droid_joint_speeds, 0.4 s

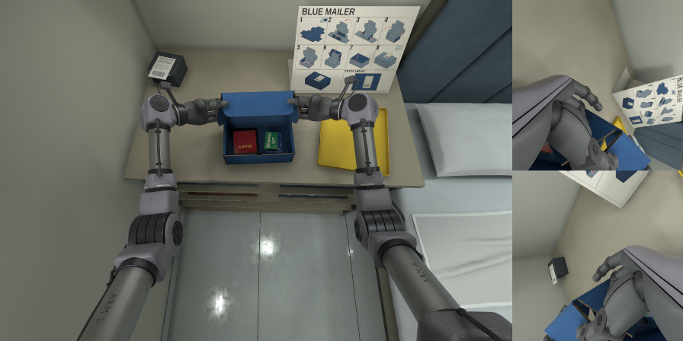R joints 30 14 78 67 -71 78, 659 -182 993, 18 98 6, 62 -7 -78, 45, tips 15 3 124, 24 84 126, 5 43 74, -11 40 66, -27 37 60. L joints 42 -4 60 56 -73 68, 682 16 994, -4 -100 5, -63 6 77, 46, tips 15 -3 124, 24 -84 126, 5 -44 74, -11 -40 66, -27 -38 60. Torso joints 489. Base. Head -9 69. Camera 216 -8 1576, 36 -5 -93, -15 -99 0

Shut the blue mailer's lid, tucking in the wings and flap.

[-0.34, 0.00, 0.27, 0.20, 0.41, -0.58, 0.61, 0.000, 0.010, -0.001, 0.000, 0.000, 0.000, 0.000, 0.000, 0.000, 0.000, 0.000, 0.000, 0.000, 0.000, 0.000, -0.37, 0.00, 0.39, 0.20, 0.25, -0.54, 0.61, 0.001, -0.011, 0.000, 0.000, 0.000, 0.000, 0.000, 0.000, 0.000, 0.000, 0.000, 0.000, 0.000, 0.000, 0.000, 0.000, 0.000, 0.000, 0.000, 0.00, 0.00]
